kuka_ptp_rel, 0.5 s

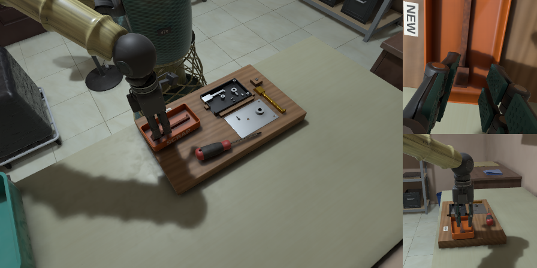R joints 143 30 38 106 -49 -65 -46, 706 -164 98, 1 1 -100, 100 2 1, 34. Torso joints 412. Base. Camera 1142 -181 640, -54 17 -82, 38 92 -6

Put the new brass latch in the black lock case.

PTP_REL {A1 0.16, A2 -13.56, A3 0.56, A4 -3.87, A5 10.08, A6 4.33, A7 29.01}
SET_torso({t1 -1.0})
